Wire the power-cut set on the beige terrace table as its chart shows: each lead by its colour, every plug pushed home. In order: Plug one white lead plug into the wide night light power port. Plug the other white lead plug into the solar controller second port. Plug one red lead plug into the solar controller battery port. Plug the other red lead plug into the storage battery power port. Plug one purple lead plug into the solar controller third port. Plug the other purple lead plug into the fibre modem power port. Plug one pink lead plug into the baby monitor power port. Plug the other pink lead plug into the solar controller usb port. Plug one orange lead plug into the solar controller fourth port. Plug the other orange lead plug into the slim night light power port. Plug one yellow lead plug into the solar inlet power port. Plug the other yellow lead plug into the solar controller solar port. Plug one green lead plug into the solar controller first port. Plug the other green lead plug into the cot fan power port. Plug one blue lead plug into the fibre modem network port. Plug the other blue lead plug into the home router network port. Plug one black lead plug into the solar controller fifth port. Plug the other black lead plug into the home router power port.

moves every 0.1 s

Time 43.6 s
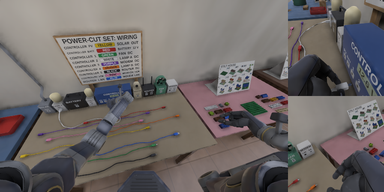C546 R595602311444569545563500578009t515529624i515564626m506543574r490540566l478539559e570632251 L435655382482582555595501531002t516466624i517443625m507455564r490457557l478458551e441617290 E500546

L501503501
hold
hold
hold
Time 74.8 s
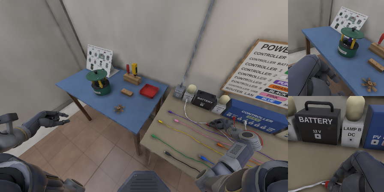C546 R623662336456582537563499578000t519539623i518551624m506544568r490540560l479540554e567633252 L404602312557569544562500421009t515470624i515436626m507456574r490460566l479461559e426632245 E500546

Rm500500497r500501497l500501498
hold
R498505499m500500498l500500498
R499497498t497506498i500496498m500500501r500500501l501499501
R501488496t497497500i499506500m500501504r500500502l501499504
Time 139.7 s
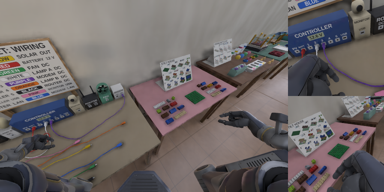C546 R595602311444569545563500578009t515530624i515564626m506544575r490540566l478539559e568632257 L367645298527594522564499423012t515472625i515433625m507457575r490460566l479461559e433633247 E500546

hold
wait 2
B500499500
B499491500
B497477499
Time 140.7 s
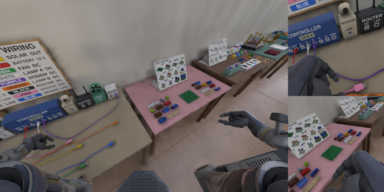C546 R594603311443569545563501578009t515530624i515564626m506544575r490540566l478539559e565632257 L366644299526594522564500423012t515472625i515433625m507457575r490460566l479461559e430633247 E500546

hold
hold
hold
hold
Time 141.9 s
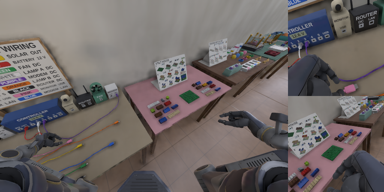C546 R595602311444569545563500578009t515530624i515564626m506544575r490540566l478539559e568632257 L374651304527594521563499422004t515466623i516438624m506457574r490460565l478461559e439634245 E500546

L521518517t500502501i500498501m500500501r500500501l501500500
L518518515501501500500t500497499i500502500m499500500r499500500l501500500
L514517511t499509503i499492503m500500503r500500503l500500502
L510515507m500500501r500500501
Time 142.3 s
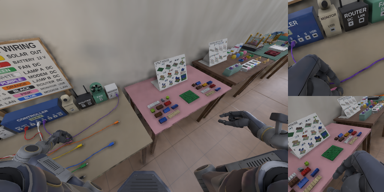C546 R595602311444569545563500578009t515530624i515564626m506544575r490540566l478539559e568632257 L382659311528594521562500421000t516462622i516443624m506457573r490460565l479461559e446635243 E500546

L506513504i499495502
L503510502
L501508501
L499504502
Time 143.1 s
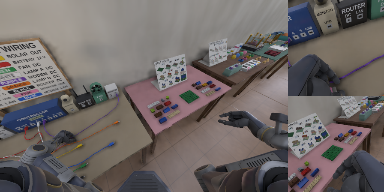C546 R595602311444569545563500578009t515530624i515564626m506544575r490540566l478539559e568632257 L381663312527594522562500421006t516468624i516438626m506457574r490460566l479461560e446635242 E500546

L489501491t498500500
L490501491
L490501492
L489501492
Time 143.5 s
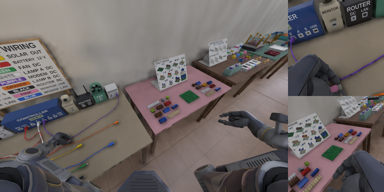C546 R595602311444569545563500578009t515530624i515564626m506544575r490540566l478539559e568632257 L377663309527594522562500421005t516468624i516438626m506457574r490460566l479461560e444635243 E500546

L490501492t497501500
L494501494
L497501497
hold
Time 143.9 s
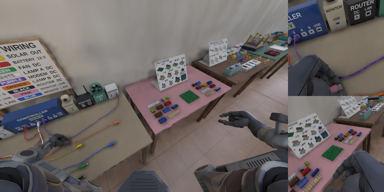C546 R595602311444569545563500578009t515530624i515564626m506544575r490540566l478539559e568632257 L374663307527594522562500421006t516468624i515438626m506457574r490460566l479461560e442635244 E500546

Lt497501500
hold
hold
hold
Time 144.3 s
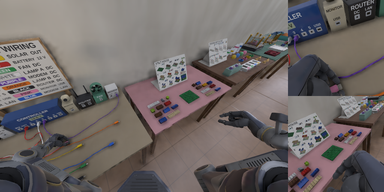C546 R595602311444569545563500578009t515530624i515564626m506544575r490540566l478539559e568632257 L374663307527594522562500421006t516468624i515438626m506457574r490460566l479461560e442635244 E500546

Lt497501500
hold
L499496498t497506500i500496500
L498487496
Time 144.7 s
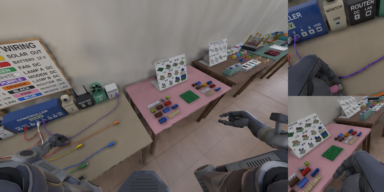C546 R595602311444569545563500578009t515530624i515564626m506544575r490540566l478539559e568632257 L374663307527594521562500421007t514469624i515438626m506457574r490460566l479461560e442635244 E500546

L494478493t500504500
L490473489t502500500
L488474487
L488479487
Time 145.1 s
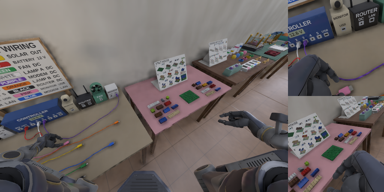C546 R595602311444569545563500578009t515530624i515564626m506544575r490540566l478539559e568632257 L370652303527594522562500421012t514473624i516434626m506457574r490460566l479461560e437634246 E500546

L490485489
L492488491
L494492493
L497496496
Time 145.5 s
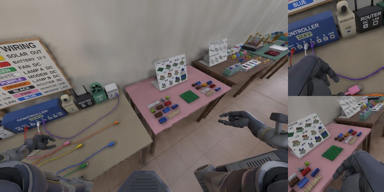C546 R595602311444569545563500578009t515530624i515564626m506544575r490540566l478539559e568632257 L367647299527594522562500421012t515472624i516434626m506457574r490460566l479461560e433633247 E500546

hold
hold
hold
L498503495499498501500
L495507490499495501500
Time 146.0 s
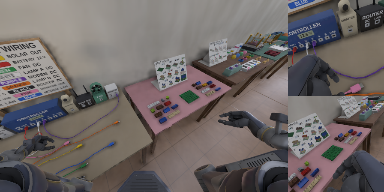C546 R595602311444569545563500578009t515530624i515564626m506544575r490540566l478539559e568632257 L366648297526594521563500423012t515472624i516434626m506457574r490460566l479461560e433633247 E500546

L496508490500494500500
L497508493500496500500
L498504496500498500500
L500501498500499500500
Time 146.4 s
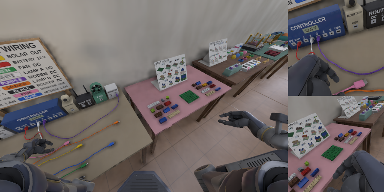C546 R595602311444569545563500578009t515530624i515564626m506544575r490540566l478539559e568632257 L365650295525594523567500426012t515472624i516434626m506457574r490460566l479461560e435634246 E500546

hold
hold
L504505507t500496500i500504500
L509511514500501500500t501493499i501506499
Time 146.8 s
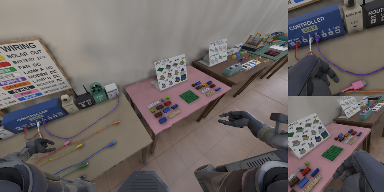C546 R595602311444569545563500578009t515530624i515564626m506544575r490540566l478539559e568632257 L366652297525594523567500426009t515471624i516436626m506457574r490460566l479461560e436634246 E500546

L513515518500502500500t500497500i500503500
L512516518t501493498i501507498m500500499l500500499
L509516513t501487496i502514495m500500497r500500497l500500497
L506515508t500501500i499499500m500500501r500500501l501500500
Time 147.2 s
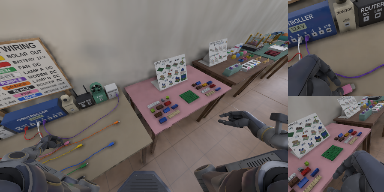C546 R595602311444569545563500578009t515530624i515564626m506544575r490540566l478539559e568632257 L370659304526594522566500425000t516460622i517447622m506457572r490460564l479461558e440635245 E500546

L503512503t499505502m500500501r500500501l500500501
L501509501i498491503
L498505503
L496502505
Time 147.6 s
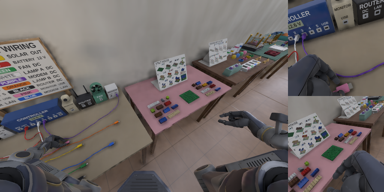C546 R595602311444569545563500578009t515530624i515564626m506544575r490540566l478539559e568632257 L370662305526594522566500425006t515468625i515439625m506457574r490460566l478461560e442635245 E500546

L494501506
L495502505
L498504502
L501506499
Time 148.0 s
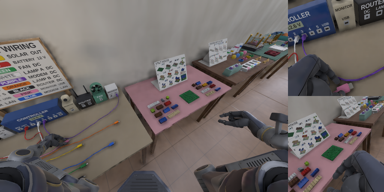C546 R595602311444569545563500578009t515530624i515564626m506544575r490540566l478539559e568632257 L369662307525594522566500425006t516469625i515438626m506457574r490460566l478461560e439634246 E500546

L502506498t499499499
L502505498
Lt498499499
hold
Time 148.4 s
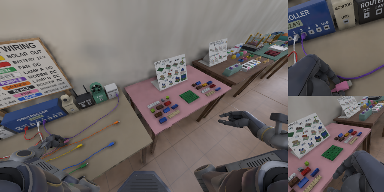C546 R595602311444569545563500578009t515530624i515564626m506544575r490540566l478539559e568632257 L369663306525594522566500425006t515469624i515438625m506457574r490460566l478461560e441635245 E500546

hold
Lt500494499i501507498m500500499r500500499
Lt501487496i502514495m500500497r500500497l501500497
Lt502481494i503520492
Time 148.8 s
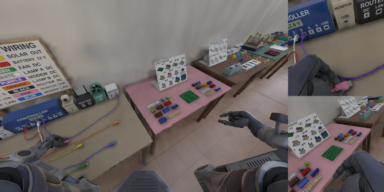C546 R595602311444569545563500578009t515530624i515564626m506544575r490540566l478539559e568632257 L369663306525594522566500425004t515468624i516441625m506456573r490460564l479461558e441635245 E500546

Li503518493m500500497r500500497
Lm500500497r500500497l501499497
Lm500500497r500500497
Lm500500497r500500497
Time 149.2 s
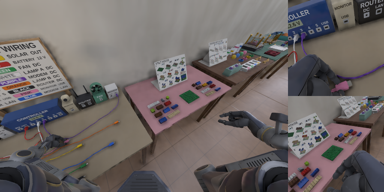C546 R595602311444569545563500578009t515530624i515564626m506544575r490540566l478539559e568632257 L369663306525594522566500425004t515467624i516441625m506456569r490460560l479460555e441635245 E500546

Lm500500497r500500497l500500498
hold
Lm500500497r500499497l500500498
hold
Lt503482494m500500497l500499499
hold
L500498500m500499498r499499499l500499499
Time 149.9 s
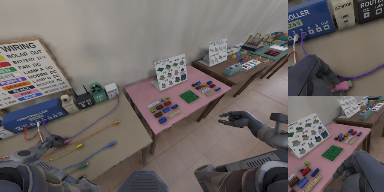C546 R595602311444569545563500578009t515530624i515564626m506544575r490540566l478539559e568632257 L369663306525594522566500425004t515467624i516441625m507456564r491459557l479459552e441635245 E500546

L499492500
L498485501501499500500t501485495i502514495r499499499l500499499
L499480504501495500500t501491497i501508498r500498499
L502478510500491500500t501493498i501506498
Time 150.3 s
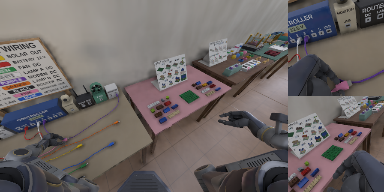C546 R595602311444569545563500578009t515530624i515564626m506544575r490540566l478539559e568632257 L369658307525594524569500427005t516467624i516440625m507455563r490458556l478458551e440634246 E500546

L504478517500486500500
L505480522500483500500
L506483524500482500500t500492498i501509498
L506486525500481500500t501490497i502510497
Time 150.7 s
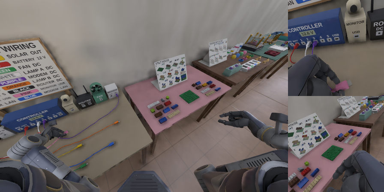C546 R595602311444569545563500578009t515530624i515564626m506544575r490540566l478539559e568632257 L371649316519594528584500445005t516467624i516440625m507455563r490457556l478458551e440634246 E500546

L506489525501481500500t501488496i502512496
L506492525501481500500t502485495i503514495
L505494524501481499500t502484494i502516494
L504496524500481499500t502486495i502514495e487497511
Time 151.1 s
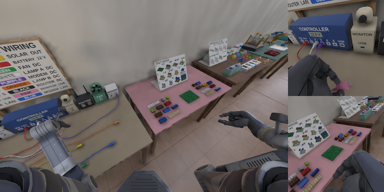C546 R595602311444569545563500578009t515530624i515564626m506544575r490540566l478539559e568632257 L373646327510594533596500471004t516467624i516441625m507455563r490457556l478458551e438634249 E500546

L503497523500481500500t502484495i502516494
L502498522501480500500t501486496i502514495
L502499522501480500500t501488496i502512496
L501500521500481500500t501490497i501510497
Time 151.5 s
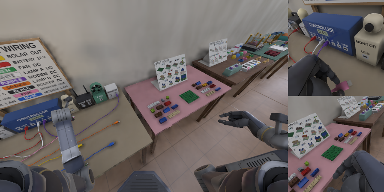C546 R595602311444569545563500578009t515530624i515564626m506544575r490540566l478539559e568632256 L374645338500594535600500500004t515467624i516441625m507455563r490457556l478458551e433632256 E500546

L500502520500481499500t501493498i501507498
L498503519501481499500
L496504518501481500500
L495506516500481500500
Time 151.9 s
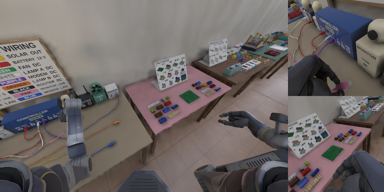C546 R595602311444569545563500578009t515530624i515564626m506544575r490540566l478539559e568632256 L373646346491593534596499529005t515467624i516440625m507455563r490457556l478458551e429628268 E500546

L493508515500481500500
L491509514501483500500
L489511511501486500500
L487512508501491500500
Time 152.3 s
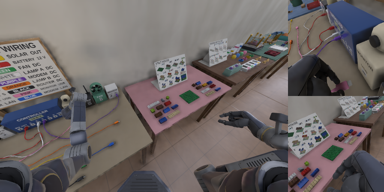C546 R595602311444569545563500578009t515530624i515564626m506544575r490540566l478539559e568632256 L369651352482593531585499552005t515467624i516440625m507455563r490457556l478458551e426622278 E500546

L486512505500496500500
L487511502
L489509500t500495499i501506498
L493506500t500495499i501505498
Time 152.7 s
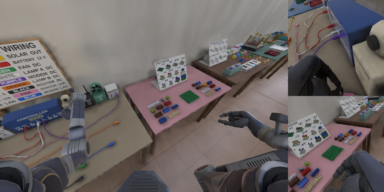C546 R595602311444569545563500578009t515530624i515564626m506544575r490540566l478539559e568632256 L363656354481593530583499555000t516461622i517447623m507455563r490457556l478458551e424620281 E500546

L503497499t499503502i500498502m500501512r500503511l501503509
Lt499502502
Lt499501502i499498502r500502509
Lt500498501i500502501
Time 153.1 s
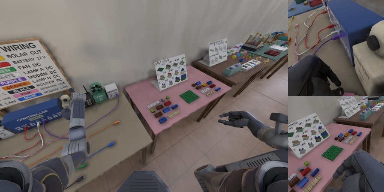C546 R595602311444569545563500578009t515530624i515564626m506544575r490540566l478539559e568632256 L364655354481593531583499555000t515462624i517445625m507456574r490460566l479461559e424620281 E500546

Lt500496500i500504500
L499499497t500495500
L497496490t500494498i501506498m500500499r500500499
L494494482t501486495i502514495m500500497r500500497l500500498
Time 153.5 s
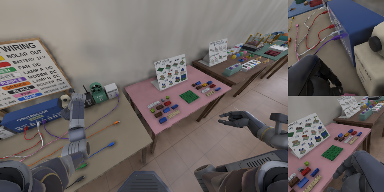C546 R595602311444569545563500578009t515530624i515564626m506544575r490540566l478539559e568632256 L363654352481593531583499555000t515459625i516447626m507456575r490460566l479461560e424621280 E500546

L487497476t502479491i504521491l501500497
L481501474t502480492m500500497r500500497
L478506474m500500497r500500497l501499497
L479510476m500500497r500500497
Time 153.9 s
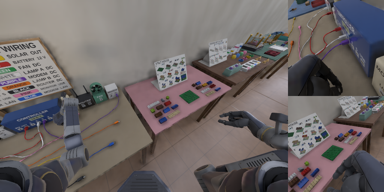C546 R595602311444569545563500578009t515530624i515564626m506544575r490540566l478539559e568632256 L356655342481593531583499555000t515458624i517449625m507456571r490460562l479461556e424624273 E500546

L483512481m500500497r500500497l500500498
L487512486m500500497r500500497l500500498
L491512490m500500497l500500498
L495512493m500500497r500499497l500499498
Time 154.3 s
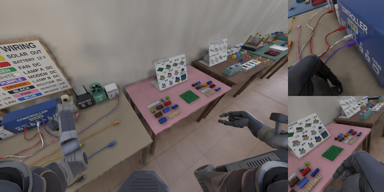C546 R595602311444569545563500578009t515530624i515564626m506544575r490540566l478539559e568632256 L350660336481593531584499555000t515458624i517449625m507456567r490460559l479460554e424626270 E500546

L497510496m500500497l500499498
L499507498m500500497
Lm500499498r499499499l500499499
Ll500499499
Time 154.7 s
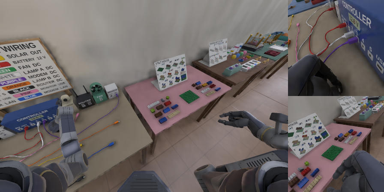C546 R595602311444569545563500578009t515530624i515564626m506544575r490540566l478539559e568632256 L349663335481593531583499555000t515458624i517449625m507455563r490459557l478459551e424626269 E500546

Lm500499499r500499499
Lr500499499
Lt503482492i504519491
Lt502492496i502509496m500501503r500501502l500501501
Lt501506499i500494499m500502507r500501506l500501503
Lt500514500i498486500m500501507r500501506l500501505
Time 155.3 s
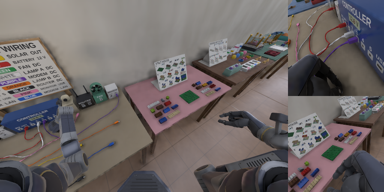C546 R595602311444569545563500578009t515530624i515564626m506544575r490540566l478539559e568632256 L349664335481593531583499555000t515460623i517447625m507456567r490459560l478460553e424626269 E500546

Lt500513501i498486500m500501508r500501504l501501505
Lm500502504r500500502l500501503
Lm500501503r500500502l500500502
Lm499499502r500500502l500500502
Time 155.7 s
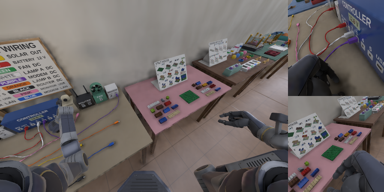C546 R595602311444569545563500578009t515530624i515564626m506544575r490540566l478539559e568632256 L349663335481593531583499555010t515472624i515435625m507458573r490459563l478460557e424626269 E500546

Lr500500502
Lr500500502
Lt500501500r500500502l501500501
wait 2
L501490498l500501501
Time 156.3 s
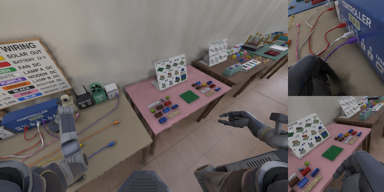C546 R595602311444569545563500578009t515530624i515564626m506544575r490540566l478539559e568632256 L349663335481593531583499555012t515472624i515434625m506456574r490460566l479460559e424626269 E500546

L503480496
L508474491
L512474487
L512477486
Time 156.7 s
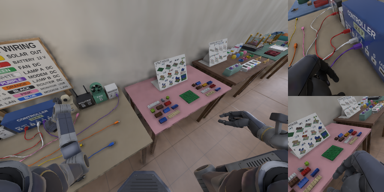C546 R595602311444569545563500578009t515530624i515564626m506544575r490540566l478539559e568632256 L352654332481593531583499555013t515473624i515434625m506456574r490460566l479461560e426627267 E500546

L510482488
L509487489
L507490491
L504494495
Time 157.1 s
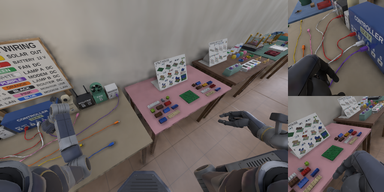C546 R595602311444569545563500578009t515530624i515564626m506544575r490540566l478539559e568632256 L356647327481593531583499555013t515473624i515434625m506456574r490460566l479461560e428629265 E500546

hold
hold
hold
L506500508500504500500
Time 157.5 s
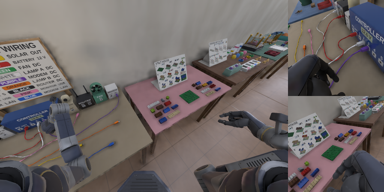C546 R595602311444569545563500578009t515530624i515564626m506544575r490540566l478539559e568632256 L357647327481593531584499555013t515473624i515434625m506456574r490460566l479461560e428629265 E500546

L512500518499509500500
L515499524499513500500
L516498526499516500500
L515498525500518500500
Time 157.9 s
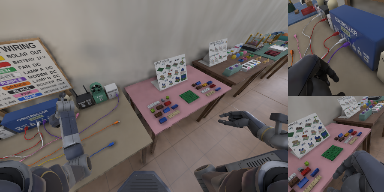C546 R595602311444569545563500578009t515530624i515564626m506544575r490540566l478539559e568632256 L363646338488594532593500536013t515473624i515434625m506456574r490460566l479461560e428629266 E500546

L514499522500517500500e497500498
L511502517500515500500
L508505513500512500500
L506509508500508500500
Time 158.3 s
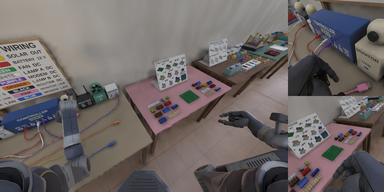C546 R595602311444569545563500578009t515530624i515564626m506544575r490540566l478539559e568632256 L368648345495594534599500516013t515473624i515434625m506456574r490460566l479461560e428629265 E500546

L504511504500505500500
L501507501500503500500
L500502500
hold
hold
